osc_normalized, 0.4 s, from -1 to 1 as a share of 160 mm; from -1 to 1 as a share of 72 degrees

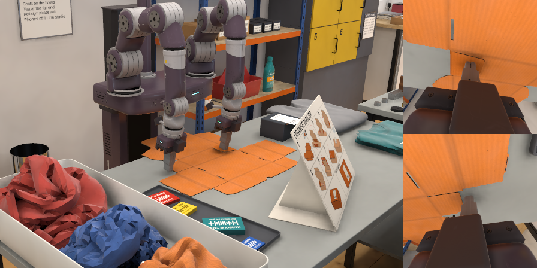R 306 -210 22, -15 1 -99, 1 -100 -1, 0. L 303 75 23, -16 0 -99, 0 -100 0, 0. Base. Camera 1484 -1306 731, -64 68 -34, 72 69 3

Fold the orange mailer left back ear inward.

[0.000, 0.040, -0.047, 0.000, 0.002, 0.000, 1.00, 0.000, 0.000, 0.000, 0.000, 0.000, 0.000, 0.89, 0.000, 0.000, 0.000]
